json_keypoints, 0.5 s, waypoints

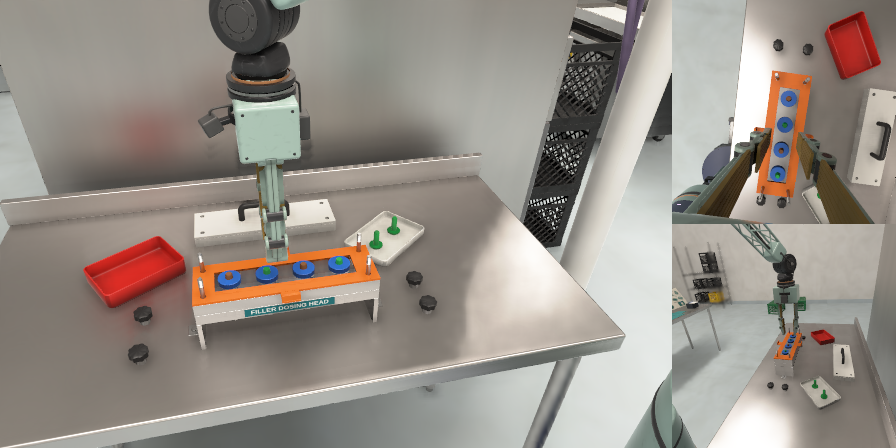R 619 -415 1032, 0 0 -100, -1 -100 0, 50. Base. Camera 674 233 1505, -19 -80 -57, -97 23 1
{"arm": {"points": [619.7, -415.1, 1151.9, 619.5, -380.1, 1031.9, 619.0, -450.6, 1032.0]}, "base": [0.0, 0.0, 0.000]}

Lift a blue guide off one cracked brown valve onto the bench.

{"arm": {"points": [573.7, -414.5, 1109.8, 573.6, -379.5, 989.7, 572.9, -449.9, 989.8]}, "base": [-0.3, 0.1, 0.000]}
